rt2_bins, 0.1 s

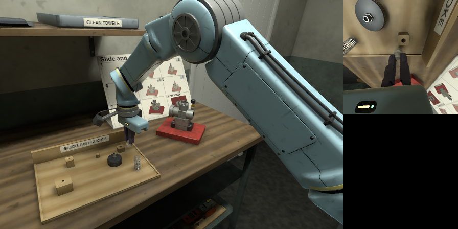R 663 68 55, 1 0 -100, 99 12 1, 10. Base. Camera 126 350 420, 69 -59 -42, -63 -77 6

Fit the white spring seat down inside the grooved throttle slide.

0 124 120 142 128 128 141 255 128 128 128
